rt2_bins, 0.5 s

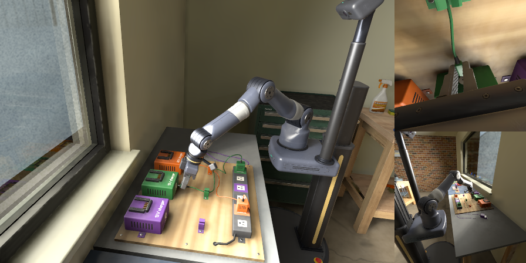R 584 428 50, 28 4 -96, -12 99 1, 12. Base. Camera 447 1289 693, 10 -91 -41, -99 -13 4

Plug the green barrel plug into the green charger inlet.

0 145 130 129 127 140 105 255 128 128 128
